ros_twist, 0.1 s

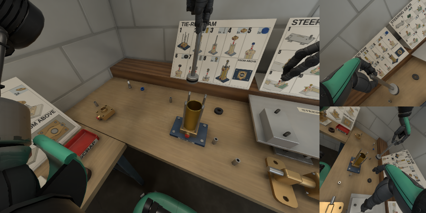R 443 -184 1121, 1 0 -100, 34 94 0, 96, tips 15 -12 123, 24 105 124, 6 106 125, -10 40 66, -22 39 60. L 575 89 1188, 13 -3 -99, -97 18 -14, 7, tips 16 -35 124, 23 -58 125, 6 -57 125, -10 -43 56, -22 -42 51. Base. Head 24 36. Camera 154 36 1256, 63 33 -71, 40 -91 -7

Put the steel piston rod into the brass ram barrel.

right_twist: {linear: {x: 0.000, y: 0.000, z: 0.000}, angular: {x: 0.00, y: 0.00, z: 0.00}}
right_gripper: {position: 0.096}
right_thumb: {thumb_x: 0.000, thumb_y: 0.000, thumb_z: 0.000}
right_index: {index_x: 0.000, index_y: 0.000, index_z: 0.000}
right_middle: {middle_x: 0.000, middle_y: 0.000, middle_z: 0.000}
right_ring: {ring_x: 0.000, ring_y: 0.000, ring_z: 0.000}
right_little: {little_x: 0.000, little_y: 0.000, little_z: 0.000}
left_twist: {linear: {x: -0.186, y: -0.046, z: 0.133}, angular: {x: -0.01, y: -0.03, z: -0.11}}
left_gripper: {position: 0.000}
left_thumb: {thumb_x: 0.000, thumb_y: 0.000, thumb_z: 0.000}
left_index: {index_x: 0.000, index_y: 0.000, index_z: 0.000}
left_middle: {middle_x: 0.000, middle_y: 0.000, middle_z: 0.000}
left_ring: {ring_x: 0.000, ring_y: 0.000, ring_z: 0.000}
left_little: {little_x: 0.000, little_y: 0.000, little_z: 0.000}
cmd_vel: {linear: {x: 0.000, y: 0.000}, angular: {z: 0.00}}
head: {pan: 0.00, tilt: 0.00}
